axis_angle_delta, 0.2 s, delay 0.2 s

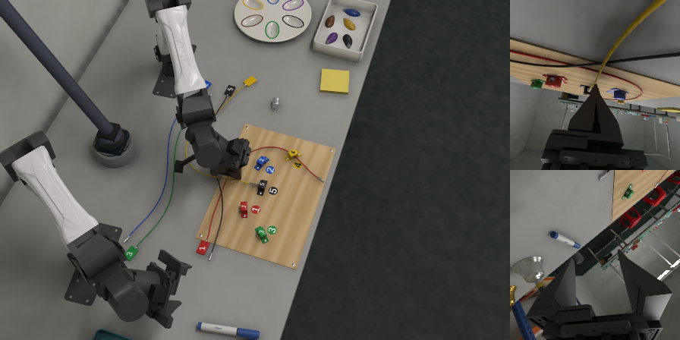R 302 -344 132, 71 32 -63, 7 86 51, 75. L 325 -10 24, 65 2 -76, -4 100 -1, 0. Camera 578 -748 1340, -14 50 -86, 97 25 -1

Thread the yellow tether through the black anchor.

right position: 0.0 0.0 0.0
left position: 0.3 0.0 -0.1
